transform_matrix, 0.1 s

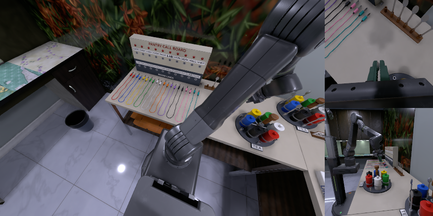R 474 -267 172, 29 33 -90, 75 -66 0, 5. Base. Camera -102 25 699, 53 21 -82, 37 -93 0
matrix: 0.589 0.754 0.289 0.474 0.678 -0.656 0.332 -0.267 0.440 0.000 -0.898 0.172; gripper: 0.005
base: 0.000 0.000 0.000

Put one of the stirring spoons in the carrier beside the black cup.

matrix: 0.673 0.662 0.329 0.430 0.594 -0.749 0.292 -0.302 0.440 -0.001 -0.898 0.168; gripper: 0.000
